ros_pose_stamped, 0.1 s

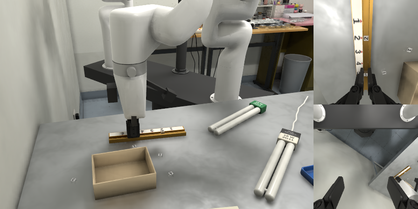R 320 23 1135, 0 0 -100, 0 100 0, 89. L 570 305 856, 0 0 -100, 66 75 0, 8. Camera 959 694 1207, -69 -56 -46, -63 78 0
right_pose: {position: {x: 0.3195, y: 0.0228, z: 1.1350}, orientation: {x: 0.000, y: 1.000, z: 0.000, w: 0.000}}
right_gripper: {position: 0.0890}
left_pose: {position: {x: 0.5705, y: 0.3046, z: 0.8560}, orientation: {x: 0.350, y: 0.937, z: 0.002, w: 0.001}}
left_gripper: {position: 0.0079}

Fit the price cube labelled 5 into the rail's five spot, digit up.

right_pose: {position: {x: 0.3196, y: 0.0228, z: 1.1349}, orientation: {x: 0.000, y: 1.000, z: 0.000, w: 0.000}}
left_pose: {position: {x: 0.5705, y: 0.3046, z: 0.8550}, orientation: {x: 0.350, y: 0.937, z: 0.002, w: 0.001}}
left_gripper: {position: 0.0221}
